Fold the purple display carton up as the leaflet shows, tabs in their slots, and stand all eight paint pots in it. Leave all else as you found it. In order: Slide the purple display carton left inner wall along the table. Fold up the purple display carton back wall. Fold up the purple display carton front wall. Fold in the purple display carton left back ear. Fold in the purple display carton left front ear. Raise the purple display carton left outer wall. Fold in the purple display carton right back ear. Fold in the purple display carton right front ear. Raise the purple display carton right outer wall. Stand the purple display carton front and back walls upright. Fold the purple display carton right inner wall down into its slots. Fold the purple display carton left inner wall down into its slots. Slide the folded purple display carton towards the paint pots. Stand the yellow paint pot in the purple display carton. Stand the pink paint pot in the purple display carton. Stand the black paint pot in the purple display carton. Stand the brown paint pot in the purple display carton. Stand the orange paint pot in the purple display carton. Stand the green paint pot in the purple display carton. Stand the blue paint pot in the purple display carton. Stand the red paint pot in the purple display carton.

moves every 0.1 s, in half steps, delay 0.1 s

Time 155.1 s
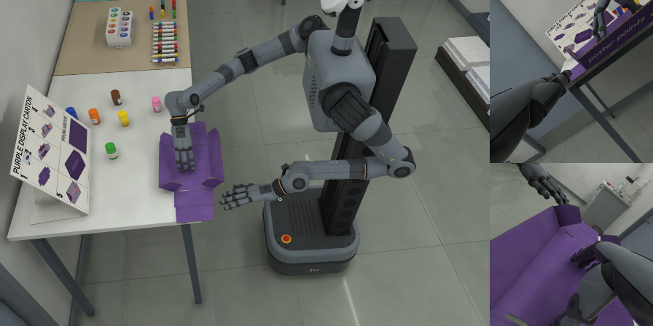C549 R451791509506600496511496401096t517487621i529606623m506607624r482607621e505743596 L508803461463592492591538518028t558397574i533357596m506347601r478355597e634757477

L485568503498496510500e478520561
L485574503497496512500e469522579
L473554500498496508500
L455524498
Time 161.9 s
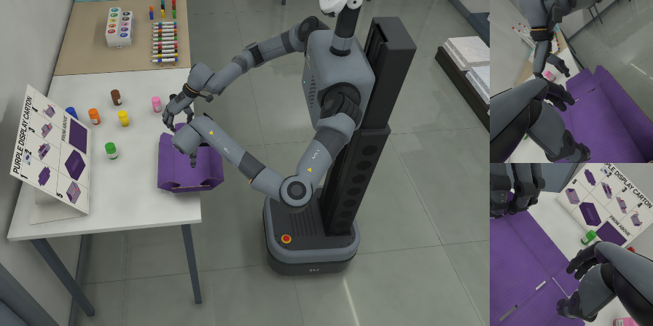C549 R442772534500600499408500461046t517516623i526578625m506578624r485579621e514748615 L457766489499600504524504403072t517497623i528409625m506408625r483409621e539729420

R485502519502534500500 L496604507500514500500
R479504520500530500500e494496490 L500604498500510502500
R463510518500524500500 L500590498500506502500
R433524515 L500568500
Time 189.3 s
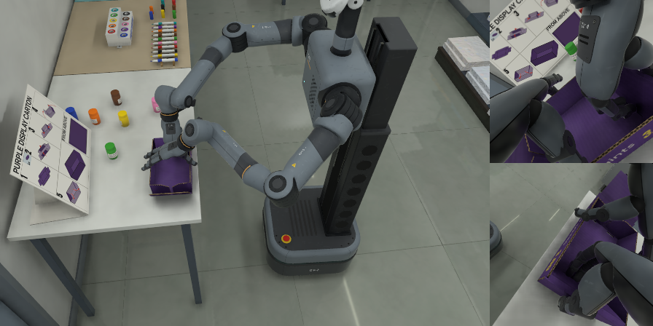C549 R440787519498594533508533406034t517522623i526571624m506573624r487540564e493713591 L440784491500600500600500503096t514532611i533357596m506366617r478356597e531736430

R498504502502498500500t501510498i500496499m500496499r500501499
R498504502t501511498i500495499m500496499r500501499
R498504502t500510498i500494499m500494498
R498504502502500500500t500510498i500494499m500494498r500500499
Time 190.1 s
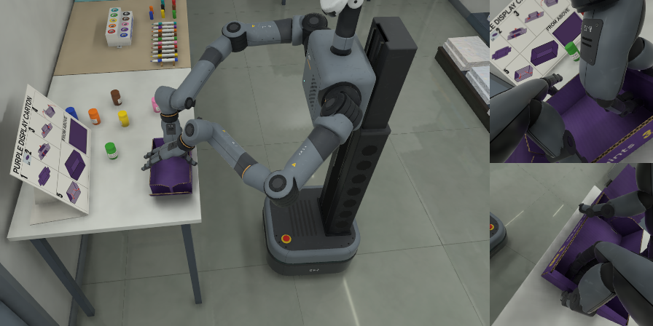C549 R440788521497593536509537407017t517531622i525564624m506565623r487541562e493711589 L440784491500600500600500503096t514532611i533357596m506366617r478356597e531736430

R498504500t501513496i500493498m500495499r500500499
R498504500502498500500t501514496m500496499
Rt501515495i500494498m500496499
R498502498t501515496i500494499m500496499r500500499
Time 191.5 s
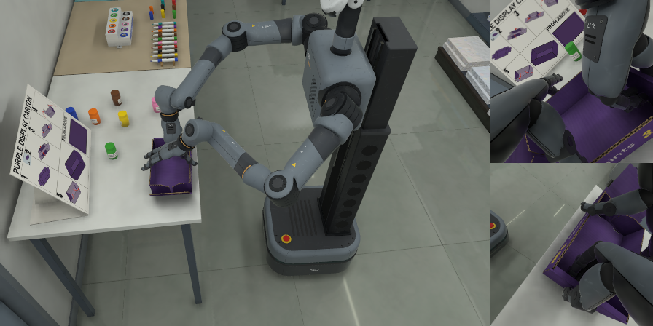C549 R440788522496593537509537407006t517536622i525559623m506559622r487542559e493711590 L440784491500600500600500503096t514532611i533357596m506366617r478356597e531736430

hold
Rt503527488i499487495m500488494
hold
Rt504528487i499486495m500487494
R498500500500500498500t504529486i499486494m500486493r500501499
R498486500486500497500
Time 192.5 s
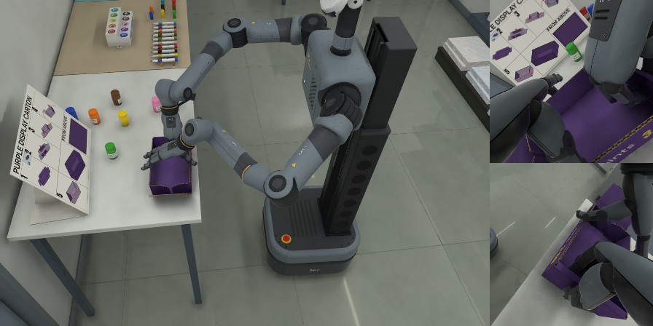C549 R440785523498598520510520403004t516537622i524558623m506557622r486544556e494713599 L439783491500600500600500503096t513533610i533357596m506366617r478356597e531736430

R495508505464502496500t505532484i499486495m500488494
R495510503474502496500 Lt500498502
R498514500486502497500 L501512494
R498520500t505535482i499489495
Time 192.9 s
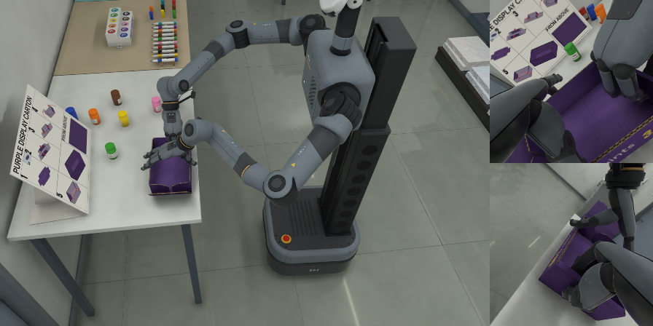C549 R440786523500600497511497401003t516535623i524555623m506555621r486544557e497720607 L439784492500600500600500502096t514533610i533357596m506366617r478356597e531736430

R498526500495502497500t505534483e499508496
R498528500e502510498
Rt506535483i499488494m500491495 Lt500498502
hold
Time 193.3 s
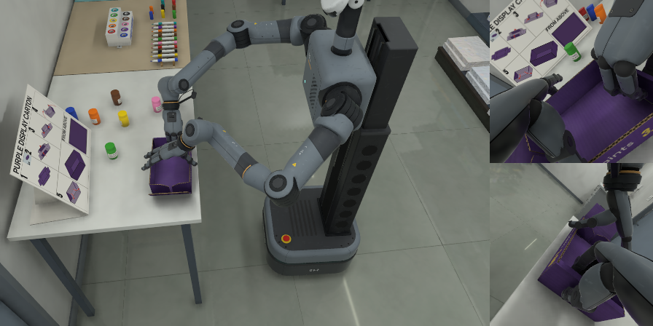C549 R440787522498600494511494401003t516534623i524554623m506554621r486544557e497720607 L440784491500600500600500502096t514532611i533357596m506365617r478356597e531737430

Lt500498502
R500528500t504527489i499491496m500493497 L497510495t500497502
R500532500t501510497i500497499m500498499
R500536500t500499500i500501500m500501500r500500501
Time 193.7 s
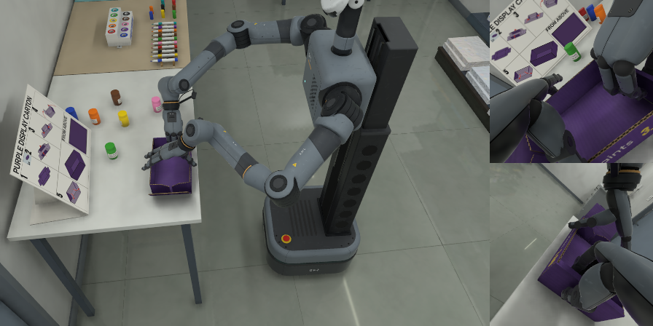C549 R440787522498600494511494401003t516534623i524554623m506554621r486544557e497720607 L440784491499600500600501502096t514529614i533357596m506365617r478356597e532737430

Rt500499500i500502500m500502500r500500501
R500534502t500500499i500503500m500503500
Rt500501499i500503500m500503500r500501501
Rt500498499i501506501m500506501r500500502 L493512496
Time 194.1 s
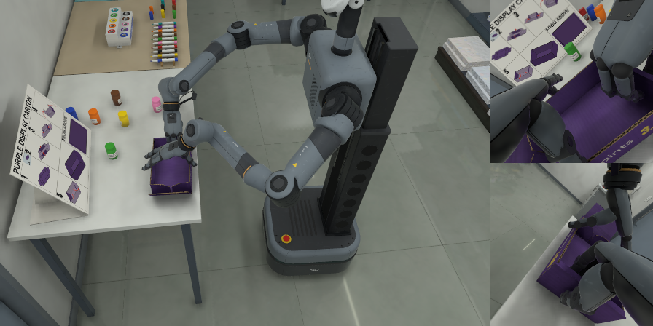C549 R440787521498600492511493401011t516528624i524556623m506556621r486543555e497721607 L440784491500600500600500502096t515529614i533357596m506366617r478356597e532737430

R501532506t501497499i501509501m500508502r500498507
Rt501498500i501508501m500508502r500499509 L493504496
Ri500506501m500506502r500498511 L493472494500494498500
Rt500500501r500499511 L494436490500492498500
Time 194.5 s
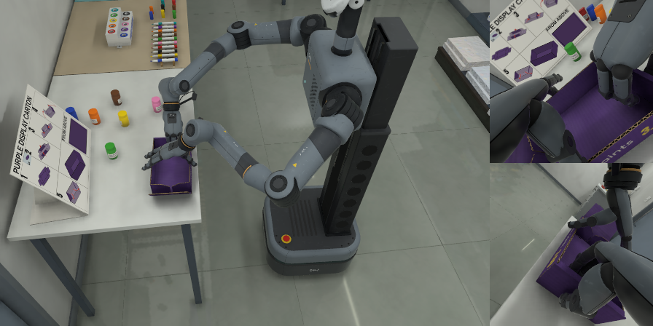C549 R440787521497600492511492401022t517526623i525565624m506564623r486542556e497721607 L440783491500600500600500503096t514529614i533357596m506367618r478356597e532737430

Rr500499516 L493434484500504500500t499503498
R503530507t500501500r500500516 L493456476500518500500t500503498
R501522504r500501515 L493476468500528500500
R502516500r500501513 L492482463500532500500t500501499
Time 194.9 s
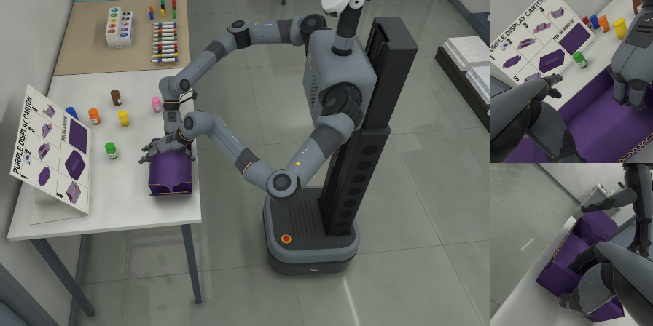C549 R440786522497600492510492401024t517526624i525566624m506566624r487540563e498720608 L440771487500600500600500496096t514530613i533357596m506372621r478356597e532731427

R502518498r500502513 L492484461500532498500
R503520497 L494484462500530498500
L498490475500518500500
Le506486491
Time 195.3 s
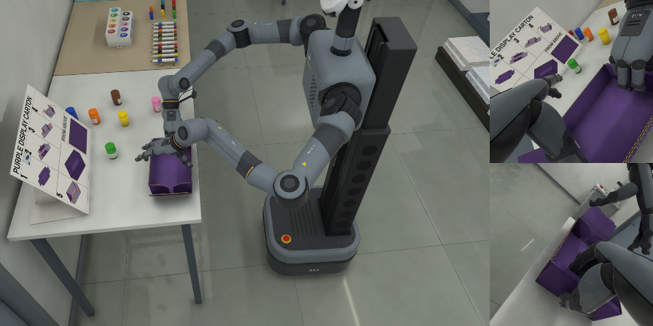C549 R439785522498600491509492401024t517526623i525567624m506567624r487539570e498720608 L439767480500600500596500474096t514530613i533357596m506372621r478356597e536726421

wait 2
Rr500502506
hold
Rr500502505 L495504497
Rr500502504 L493506496
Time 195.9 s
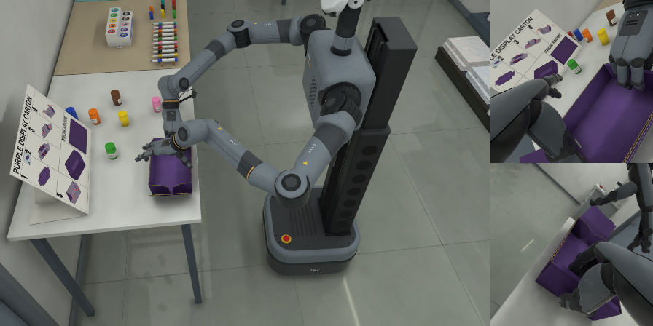C549 R440785522498600491509492401024t517526623i525567624m506567624r487539570e498720608 L440767479500600500596500473096t514530613i533357596m506372621r478356597e536724420

L492506498
Rr500502503
Rr500502503
Rr500502502
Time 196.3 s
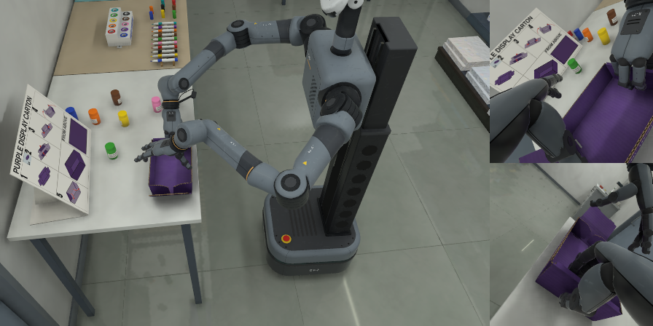C549 R440785522498600491510492401024t517526623i525567624m506567624r487540568e498720608 L439767479500600500596500473096t514530613i533357596m506372621r478356597e536724421

Rr500502502 Li500501500
R504520501 Lt500498501i499505505m500501500r500502502
R503520503 Lt501493504i498515514m500507502r502520515
Rr500500503 L498502502t502487507i497523520m500514503r507571519
R504520501503500495500 Lt503485508i496532522m500517503r508597486
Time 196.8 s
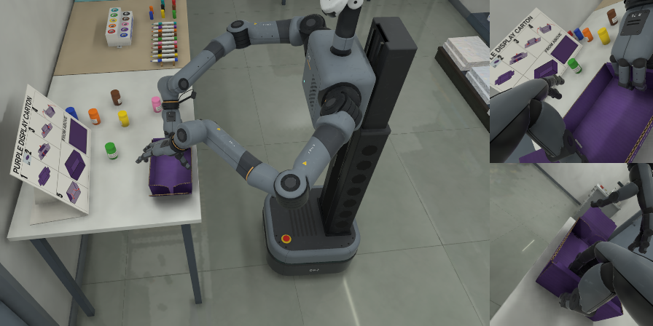C549 R440786522499600492510492401024t517526623i525567624m506567624r487541566e497720608 L439767479500600500596500473096t514526615i532366606m506376622r479368607e536724421

Rr500499503 Li497523514m500514502r506577457
Lr502535451
Rr500499504
hold
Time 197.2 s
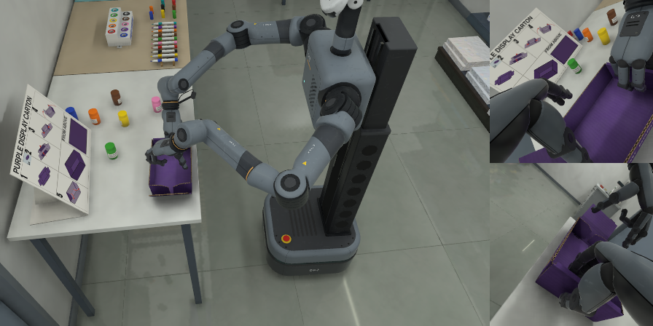C549 R440786521499600492509492401024t517526623i525567624m506567624r487541566e497720607 L439767479500600500596500473096t517513622i529393623m506393625r487459571e536724421

L499502496500504500500t500497501i500503501m500503500
L501500480502516500500t500492502i499508502m500508500
Rr500500504 L505494460502528502500t500489502i499511501m500512500
L507492450503534505500t500489501i499513500m500512500
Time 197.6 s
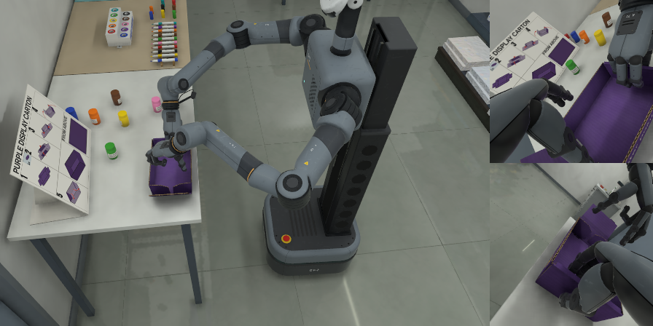C549 R440786521499600492510492401024t517526623i525567624m506567624r487540566e497720607 L439767477500600500594500466093t517508623i529399625m506398625r487460567e537723420

R503520505 L508492448503536505500t500488500i499511500m500512500
R503520503 L506492448503536503500t500490500i499511500m500512500
Rr500500504 L505490450502536502500t500489500i499512500m500512500
L507492450501536504500t500497500i500501500m500503500
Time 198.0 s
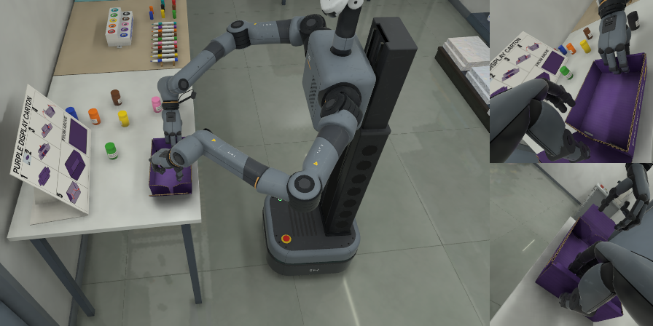C549 R440786521499600492510492401024t517526623i525567624m506567624r487540566e497720607 L442765466497600503581504442064t517494624i527414625m506414625r487460567e543718415

L508494448503536505500t500490500i500503500m500504500r500500499
L512496437503532503500t499500500i500502500r500501500
L517498426505530503500t500497500m500505500r500500501
L525500411507526506500t500499500i500501500m500502500r500500501
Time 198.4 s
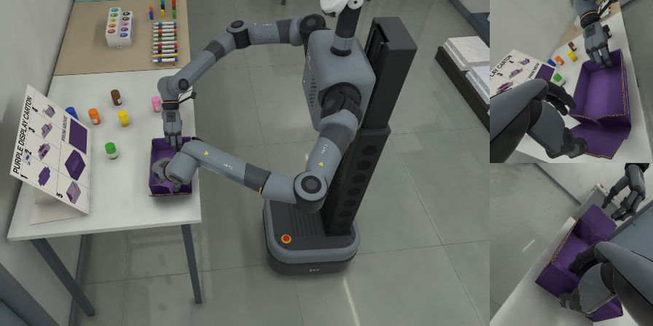C549 R440786521499600492509492401024t517526623i525567624m506567624r487540566e497720607 L444763454495600506564508424052t517488624i527419625m506419625r487460566e546717413

L528504404509524506500t501483498i499507499m500508498r500499498
L527514408511520507500t500499500i500502500m500501500r500500499e518504494
L522532421515516507500t500495500i500504500m500503500e513514499
L512564449518510510500t499506500i500498500m500497501r500500501e501538506
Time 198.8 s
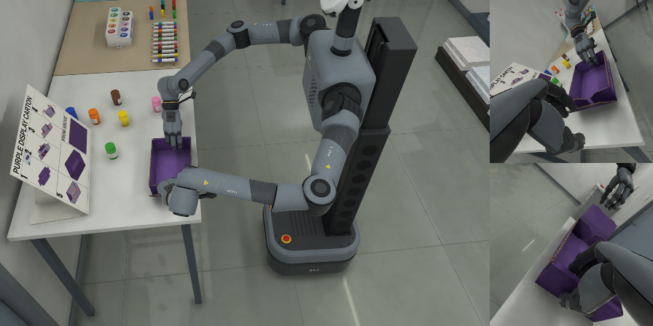C549 R440786521499600492509492401024t517526623i525567624m506567624r487540566e497720607 L451765434491598515550518415041t517481624i526423625m506424624r487460566e551717411

L502586482522504511500e497556514
L494568515524506512500e492554519
L491528539524512512500e485538519
Rr500501505 L490506551524514512500
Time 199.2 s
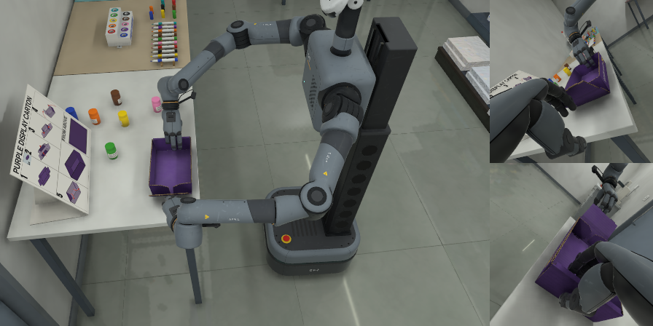C549 R440786521499600492509492401024t517526623i525567624m506567624r487540566e497720607 L451778433483593533543537417046t517485623i526422624m506422625r487460567e551727414

L488500551522514509500
L489494549519516506500
L489488549515518506500
L488486551511518505500
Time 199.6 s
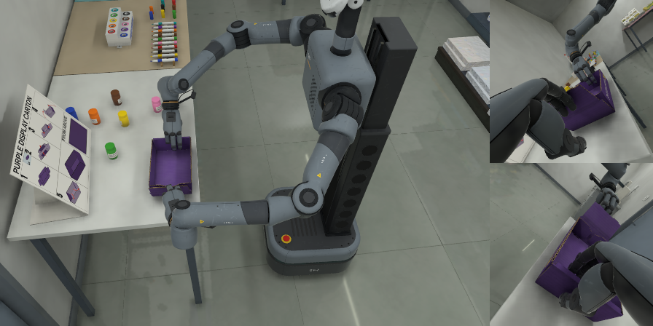C549 R440786521499600492509492401024t517526623i525567624m506567624r487540566e497720607 L450776445482586549530552420047t517485623i526422624m506422625r487460567e547733418

L488486553510518502500
L488490551506516501500
L489496549504516501500
L489500547502516500500e469498520
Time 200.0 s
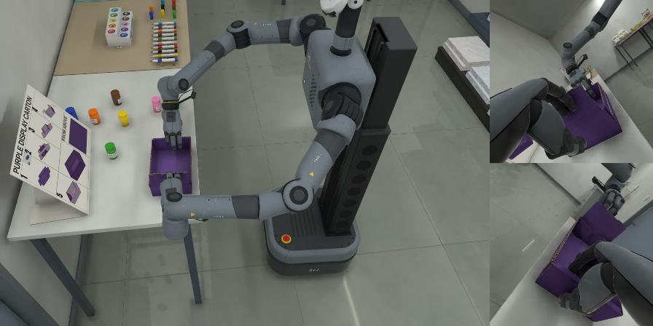C549 R440786521499600492509492401024t517526623i525567624m506567624r487540566e497720607 L448774456487582556519557420047t517485623i526422624m506422625r487460567e540735423

L490508545500514500500
L491518541496512499500
L491528541494508499500
R503520503 L494530534486504497500i500497501
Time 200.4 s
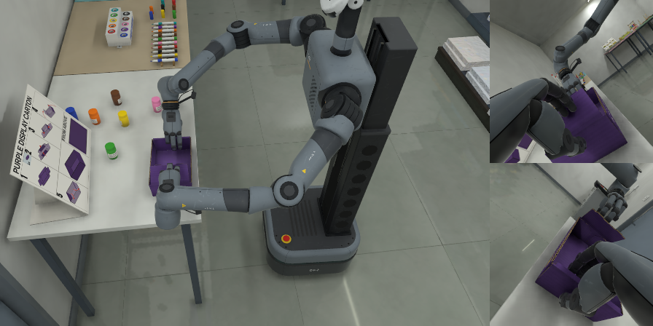C549 R440786521499600492509492401024t517526623i525567624m506567624r487540566e497720608 L446775465492582556511557418046t517485623i526424624m506422625r487460567e534735427

R503520505 L495528530478502497500i500496501
L496524519470500497500
L495520513466498496500i500501500
Rr500500504 L496518509464498496500m500498500
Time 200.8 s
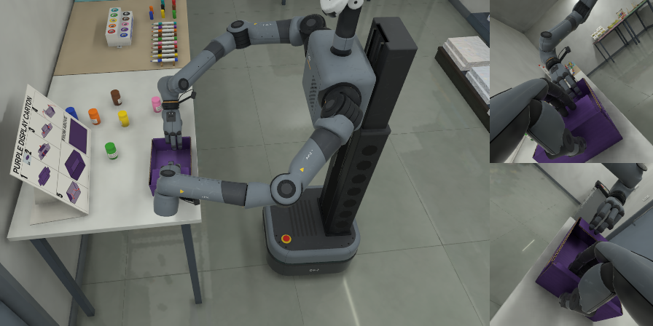C549 R440786522499600492509492401024t517526623i525567624m506567624r487540567e497720608 L446780470495591541511542410047t517485623i527420625m506422624r487460567e533735428

L496518509464500496500
L496520507464500496500e491476496
L497520503468500495500m500500501
R503520503r500500503 L498514500480500497500
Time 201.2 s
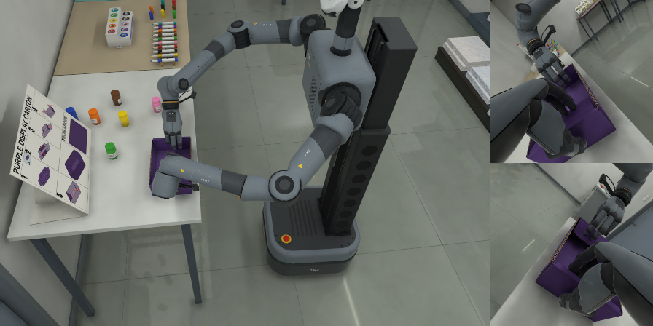C549 R440786522499600492510492401024t517526623i525567624m506567624r487540567e497720607 L445784471498599516512516402047t517485623i526422625m506420624r487460567e532731427

hold
hold
R503520503 Lm500501500
Rr500500503 L498504500498500500500t500497501
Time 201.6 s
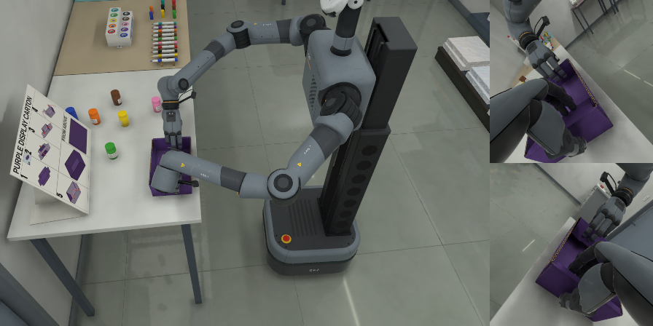C549 R440786521499600492510492401024t517526623i525567624m506567624r487540567e497720607 L445785470498599511512511401048t517485623i526422625m506420625r487460567e531729426

R503520503 L498508500486500497500t500495501
L498512502476500497500t500495500
L497514503470500497500t500495500
L497514503470500497500t500495500
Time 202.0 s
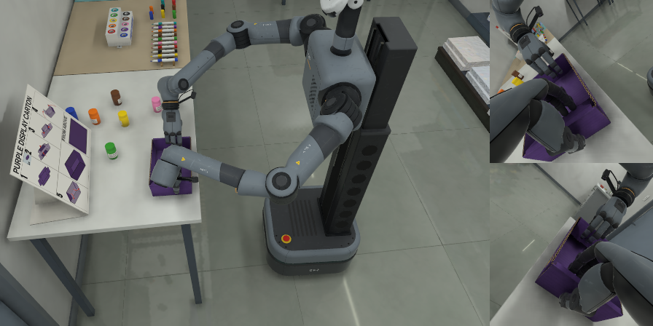C549 R440786521499600492510492401024t517526623i525567624m506567624r487540566e497720607 L445786470500600499512499401043t517480624i526422625m506420625r487460567e530728427

L498514502470502495500t500496500
L498514502470502495500t500495500
L498516502468502497500t500495500
L496514501470500497500
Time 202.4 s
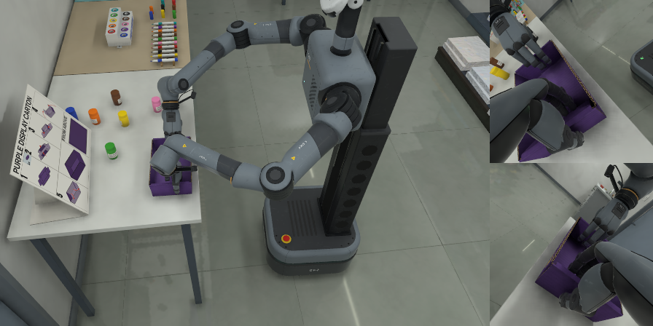C549 R440786521499600492510492401024t517526623i525567624m506567624r487540566e497720607 L445788470503597477511477403038t517475624i526422625m506421625r487460567e527726429

Rr500501503 L496510499482500498500t500499500
L498506498492502498500t501493498i500504500m500505499r500500499
L498504498t501492498i500505500r500500498
L499504496t501492498i500506499m500505499r500500497
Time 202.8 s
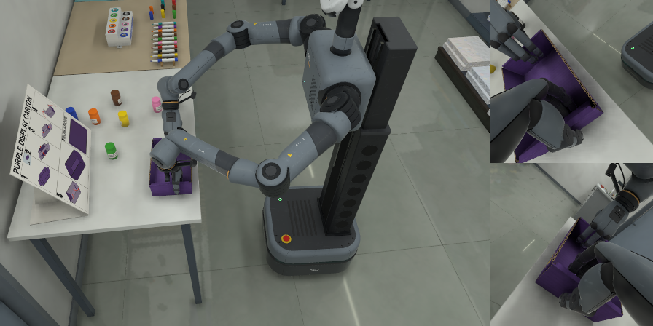C549 R440786521499600492510492401024t517526623i525567624m506567624r487540566e497720607 L445790469504594466509465407033t517472623i526423625m506423625r487459566e524725431

L499504496498500500500t500492498i500506499m500504499r500500497
R503520505 Lt500492498i500506499m500505499
L499504496498502500500t500492498i500507499
R503520503r500500504 L497504493t501491498m500506499r500500499
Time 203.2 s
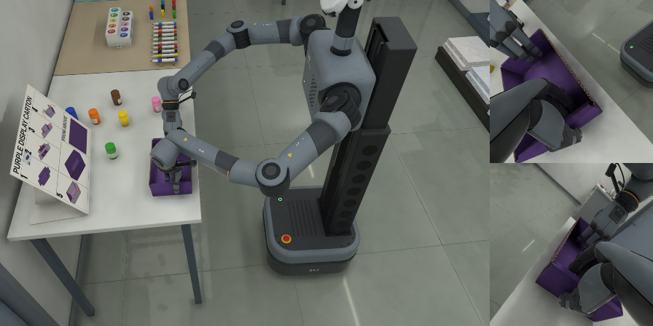C549 R440786521499600492510492401024t517526623i525567624m506567624r487540566e497720607 L445790469503594465509465407028t517469623i526424625m506425624r487459563e524725431

L498504491498500500500t501490497i499508499
L498504491496500499500t501489497i499509499m500507499r500499499
Lt501489497r500499499
L498506491t501489497i499510498m500508498
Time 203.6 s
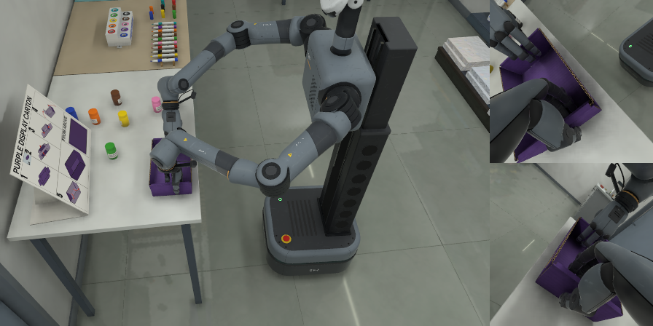C549 R440786521499600492510492401024t517526623i525567624m506567624r487540566e497720607 L445790468503593464508464407026t517467622i526425625m506425624r487459562e524725431

hold
Lt501487496i499511498m500509498r500500499
L499504494t501487496i499511498m500509498
L499504494498500500500t501486496i499511498r500500499
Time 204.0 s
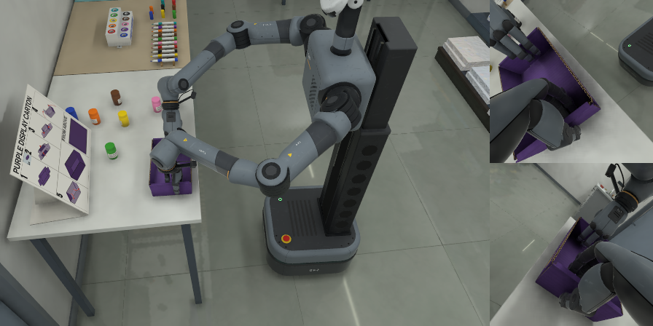C549 R440786521499600492510492401024t517526623i525567624m506567624r487540566e497720607 L445790467503593464508464407021t517465622i526427624m506428624r487458561e524725431

Lt501485495i499511498m500509497
L497502493t501484495i499511498m500510497
L497502493t502483494i499512498m500510497r500501499
Lt502482493i499512497m500510496
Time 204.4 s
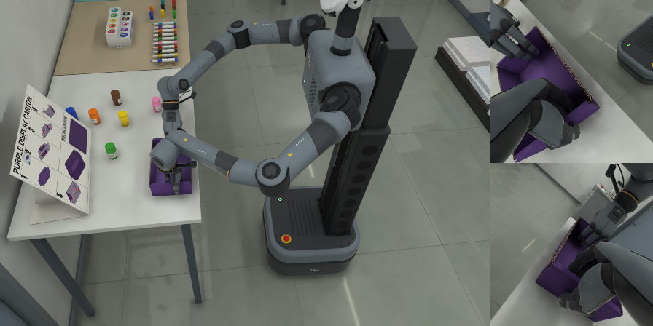C549 R440786521499600492510492401024t517526623i525567624m506567624r487540566e497720607 L446790467503593463507462408017t517463622i526430624m506430624r487457560e524725431

Lt502481493i499513497m500511496
Rr500499505 Lt502479492m500511496
hold
Lt503477490i499512496m500511495r500501500
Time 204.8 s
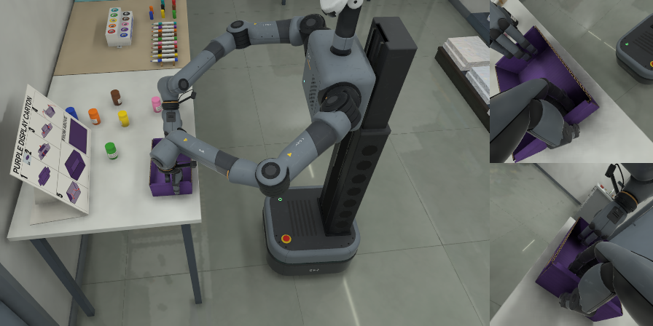C549 R440786521499600492510492401024t517526623i525567624m506567624r487540567e497720607 L446790467503592462507462408012t517462622i525433624m506433624r486457558e524725431

Rr500500504 Lt503476490i499513496m500512494
Lt503475489m500509496
Lt503474488m500506498
Rr500501503 Lt503473487
Lt504472486i499509497r500501499
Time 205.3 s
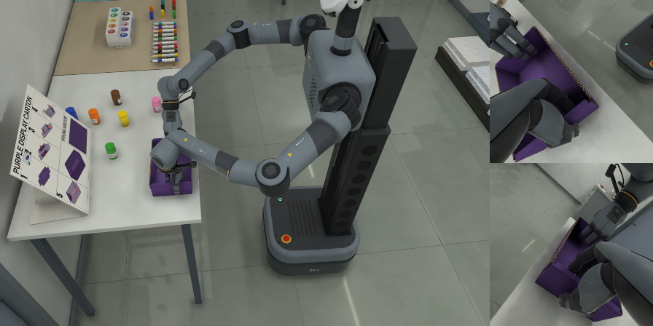C549 R440786521499600492510492401024t517526623i525567624m506567624r487539567e497720607 L446790467503592462507462408006t516461622i525438623m506438622r486456559e524725431

Lt504471486m500507497
R503520505 Lt504470485i499510497m500508497
L495502495
hold
R503520505
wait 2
L496500499
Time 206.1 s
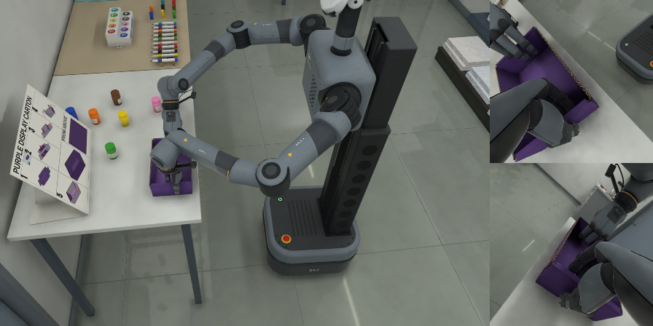C549 R440786521499600492510492401024t517526623i525567624m506567624r487540567e497720607 L446790467503593462506462408006t516461622i525438623m506438622r486455559e524725431

R503520503r500500503 L495498503504496501500
L495484503516496502500
L496470501530498503500m500507497r500501499
R503520505r500501503 L495474497538498503500m500504498r500501499e519498480
L495488493542496504500t504466483i500505498m500501500r500501499
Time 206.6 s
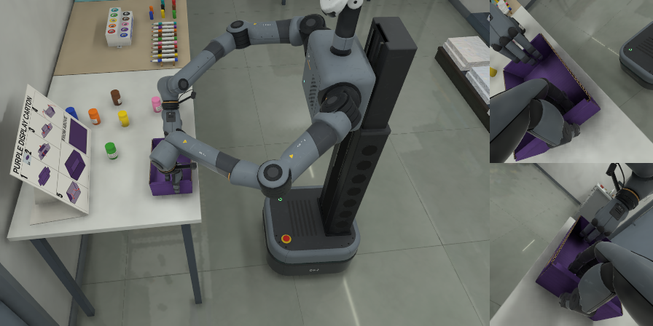C549 R439786521499600492510492401024t517526623i525567624m506567624r487540566e497720607 L446788468502596471506471405005t516463623i525442622m506443620r486454560e526725430

L494502490544494504500t504465482r500501499
L495510493543496502500r500501499
Rr500500504 L496514499529496500500t505465482i499511496m500508497
L497518503515498499500i499512496
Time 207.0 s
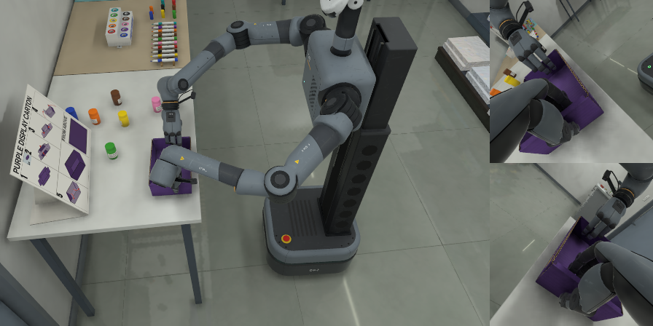C549 R439786521499600492510492401024t517526623i525567624m506567624r487540566e497720607 L446788466499600499507499400004t515461622i525440623m506440622r486455559e530728427

L497522503509498498500
L497528503509498496500t506466483
L497530503t507465482i499511496m500510495
hold
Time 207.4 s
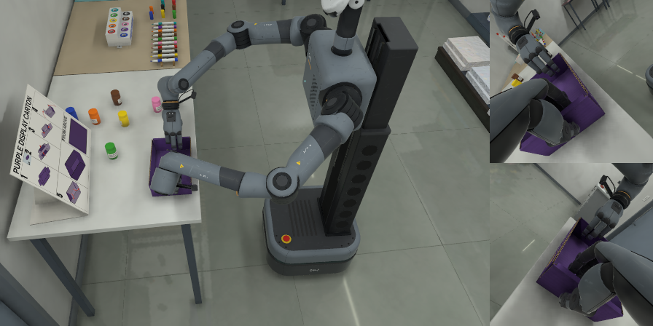C549 R440786521499600492510492401024t517526623i525567624m506567624r487540567e497720607 L445788467497600506507506400004t515462623i525442623m506442622r486455559e530729427

hold
hold
L497532503t504473488i499508497m500507497r500501499
L497536503t501490497i500503499m500502499r500501500
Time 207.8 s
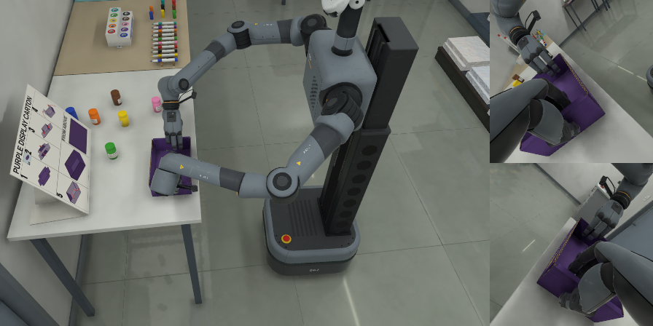C549 R440786521499600492510492401024t517526623i525567624m506567624r487540567e497720607 L445788467497600506507506400004t516462623i525442623m506442622r486455559e530730428

Lt500501500i500499500m500499500r500500501
Lt500501500i500498500r500500501
Lt500500499i500497500m500497500r500500501
Rr500499502 Lt500499499i500497500m500497500
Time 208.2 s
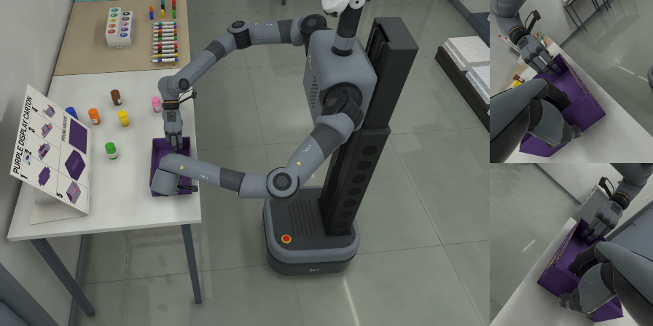C549 R440786521499600492510492401024t517526623i525567624m506567624r487540567e497720607 L445789467496600507508507401009t515466624i525441623m506442622r486455558e530730428

L498530498t501504499i501494501m500493501r500500502
R499522504 Lt501507499i501493501r500501504
L499530496t502507500m500496502r501504507
R499520504 Lt501504500i500499501r501505509
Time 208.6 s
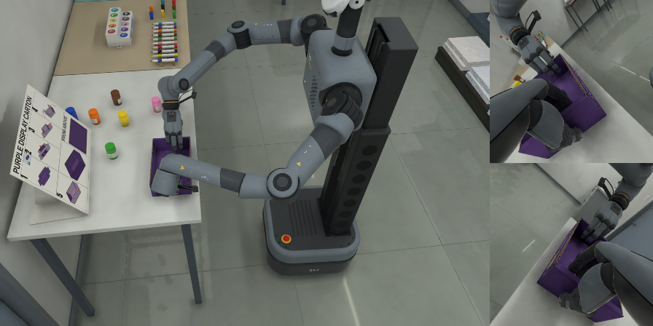C549 R440786521499600492510492401024t517526623i525567624m506567624r487540567e497720607 L445789468496600508508508401021t516472623i525434624m506435623r486456557e530730428

Lt500501500i500500501m500499501r501503512
Rr500499501 L501530496r500500510
L500522498t500499500r500499511
L500512500r500499511
